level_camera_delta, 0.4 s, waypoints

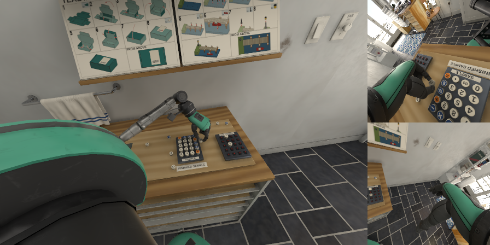R 337 3 170, 0 100 0, 68 0 74, 96, tips 15 -12 123, 21 106 124, 4 106 125, -13 107 122, -28 104 102. L 37 458 407, -1 100 0, -88 -1 48, 5, tips 15 -33 124, 15 -61 125, 7 -45 63, -10 -42 56, -22 -42 51. Base. Head 43 34. Camera 1284, -7 65 76, 99 10 0

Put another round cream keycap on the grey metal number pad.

R500500500500500500500 L629508533501518499495t501490497i501510497m500500500r500500500l500500500 B500500500
